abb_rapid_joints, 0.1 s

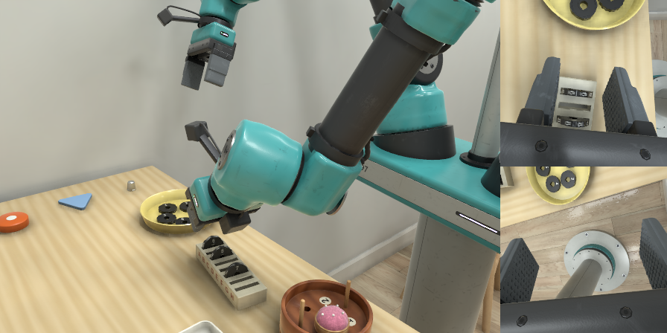R joints 1 12 133 -14 13 -173, 489 -297 225, 39 26 -89, 5 -96 -26, 94. L joints -6 52 113 -117 -28 -145, 595 -39 75, -3 -70 -71, -100 3 1, 42. Camera 855 498 399, -48 -79 -38, -86 51 3
T_ROB_R: MoveAbsJ [1.5,11.9,132.7,-13.7,12.9,-172.5], vmax, fine, tool0;
T_ROB_R: g_MoveTo 94.0;
T_ROB_L: MoveAbsJ [-6.2,52.0,113.4,-116.8,-27.9,-144.9], vmax, fine, tool0;
T_ROB_L: g_MoveTo 41.5;

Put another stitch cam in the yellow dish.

T_ROB_R: MoveAbsJ [1.5,11.9,132.7,-13.8,12.9,-172.4], vmax, fine, tool0;
T_ROB_L: MoveAbsJ [-6.2,52.2,113.4,-116.4,-28.0,-145.3], vmax, fine, tool0;
